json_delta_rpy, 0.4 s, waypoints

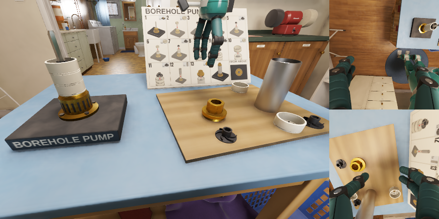R 574 -176 132, 1 0 -100, 100 -4 1, 67, tips 0 -43 145, 12 42 146, -12 41 147. L 342 509 492, 0 -1 -100, 0 -100 1, 126, tips 0 75 145, 12 -74 147, -12 -74 147. Base. Head -8 31. Camera 189 -12 208, 85 -11 -52, -13 -99 0

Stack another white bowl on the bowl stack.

{"right": {"position": {"x": 38.2, "y": -155.1, "z": -44.0}, "rotation": {"roll": -0.1, "pitch": 0.4, "yaw": -5.0}, "thumb": {"thumb_x": 0.0, "thumb_y": 0.1, "thumb_z": -0.2}, "index": {"index_x": 0.0, "index_y": 0.4, "index_z": 0.0}, "middle": {"middle_x": 0.0, "middle_y": 0.4, "middle_z": 0.0}}, "left": {"position": {"x": 0.0, "y": -0.1, "z": 0.3}}, "base": {"forward": -0.1, "left": 0.1, "turn_left": 0.0}}
